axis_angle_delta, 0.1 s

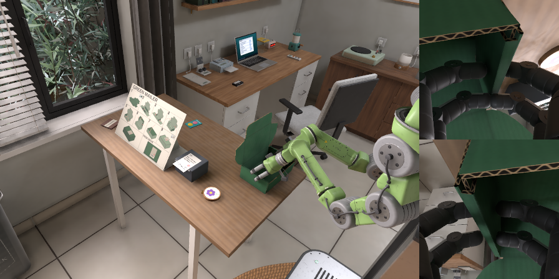R 515 -116 48, 46 -13 -88, 19 98 -5, 14, tips 19 -15 129, 18 14 129, -18 15 128, -18 -15 129. L 526 108 58, 53 28 -80, -2 95 32, 8, tips 18 14 132, 18 -10 126, -18 -4 126, -18 8 125. Base. Camera 107 974 953, 50 -62 -60, -74 -67 7

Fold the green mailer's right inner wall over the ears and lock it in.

right position: 0.1 -0.1 0.8; rotation: -0.31 -0.93 -0.22 9.5; gripper: 1.4; thumb: 0.0 0.0 0.0; index: 0.0 0.0 0.0; middle: 0.0 -0.1 0.0; ring: 0.0 0.0 0.0
left position: -0.7 0.2 -2.5; rotation: 0.09 0.97 0.21 2.7; gripper: 0.0; thumb: 0.0 -0.7 -0.5; index: 0.0 -0.1 0.1; middle: 0.0 0.8 -0.1; ring: 0.0 -1.4 -0.1
base: 0.0 0.0 0.0
